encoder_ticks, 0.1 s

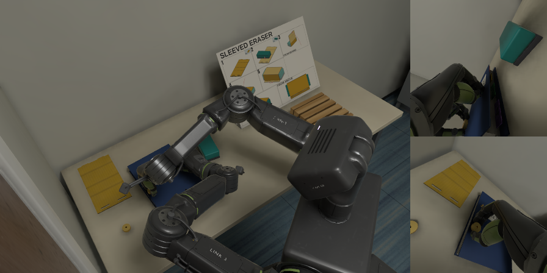R joints 108 7 -105 82 -106 90 -74, 552 -12 844, 0 1 -100, 85 -53 -1, 20, tips 16 29 124, 24 64 125, 6 64 125, -10 42 56, -22 42 50. L joints 103 -3 -112 104 -161 81 -97, 509 -130 841, 70 12 -70, -61 59 -52, 0, tips 12 -46 122, 21 -51 126, 4 -51 126, -12 -47 122, -28 -85 109. Torso joints 231. Base. Camera 60 478 1748, 34 -61 -72, -90 -42 -7
3276,2128,853,2980,843,3071,1209,20,16,29,124,24,64,125,6,64,125,-10,42,56,-22,42,50,3216,2018,772,3227,221,2967,941,0,12,-46,122,21,-51,126,4,-51,126,-12,-47,122,-28,-85,109,231,0,0,2048

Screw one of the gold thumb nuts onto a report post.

3272,2225,864,3074,798,2911,981,27,16,26,124,25,69,125,6,68,125,-10,43,56,-21,41,51,3209,2017,766,3223,226,2961,941,0,15,-47,122,20,-43,123,5,-47,124,-12,-47,122,-28,-85,109,230,0,0,2048
